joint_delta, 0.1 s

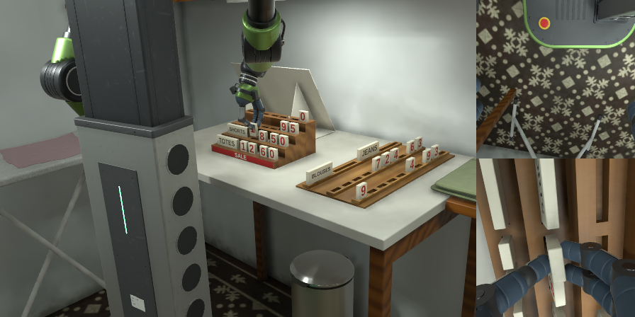R joints -37 35 50 23 -101 47, 526 150 966, 22 2 -97, 96 -18 21, 5, tips 0 -11 144, 12 11 147, -12 12 146. L joints -4 -34 89 -1 -93 -1, 92 222 773, 2 -1 -100, -100 9 -2, 126, tips 0 75 145, 12 -74 147, -12 -74 147. Torso joints 816. Base. Camera -773 -784 1398, 75 58 -33, 59 -80 -7

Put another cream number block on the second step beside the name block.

R500503490500501497495t500526485i500475487m500476488 L499500500500500500500 B500500500
